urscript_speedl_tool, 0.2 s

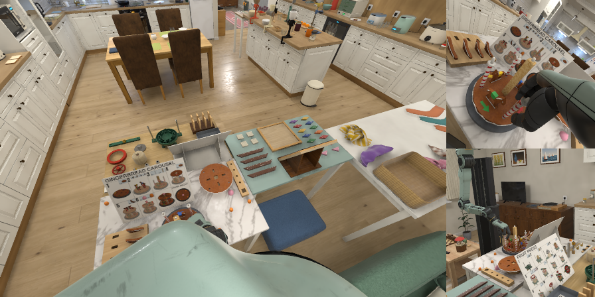R -134 911 227, -5 100 2, -65 -5 76, 33, tips 19 30 149, 31 84 150, 8 81 150, -14 49 77. Base. Head 54 50. Camera 1038, 0 77 64, 100 0 0

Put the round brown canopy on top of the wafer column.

speedl(in_tool([0.000, 0.000, 0.000, 0.00, 0.00, 0.00]), a=5)
rq_move(180)
set_thumb([0.000, 0.000, 0.000])
set_index([-0.001, -0.006, 0.000])
set_middle([0.000, 0.000, 0.000])
set_ring([0.000, -0.001, 0.005])
set_base([0.000, 0.000, 0.00])
set_head([0.00, 0.00])
